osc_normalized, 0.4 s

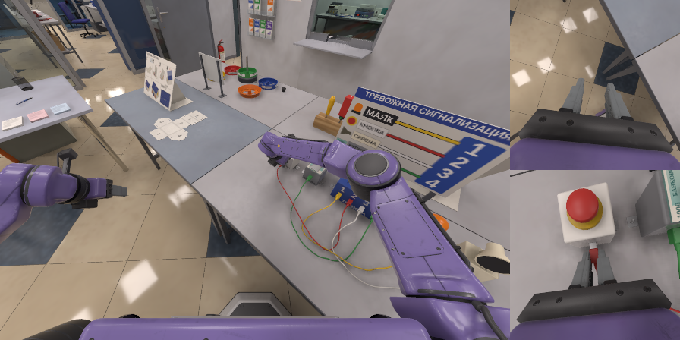R 682 -127 873, 37 -34 -87, -68 -73 0, 15. L 422 436 1015, 50 8 -86, 15 -99 0, 40. Base. Head 0 49. Camera 128 0 1456, 66 0 -75, 0 -100 0

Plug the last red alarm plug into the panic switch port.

[0.045, -0.046, 0.004, 0.000, 0.000, 0.000, 1.00, 0.000, 0.000, 0.000, 0.000, 0.000, 0.000, 0.16, 0.000, 0.000, 0.000, 0.000, 0.000]
